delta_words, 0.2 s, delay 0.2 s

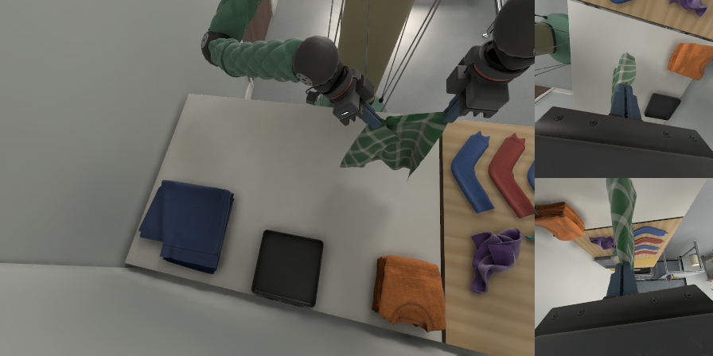R 184 531 333, 67 70 -25, 21 14 97, 2. L 313 479 304, 0 100 0, -21 0 -98, 2. Base. Camera 881, -12 93 36, 99 13 0

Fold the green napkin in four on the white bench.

R right 1 down 1 tipaway 0 close 2 L right 1 tipaway 0 close 2 B500500500
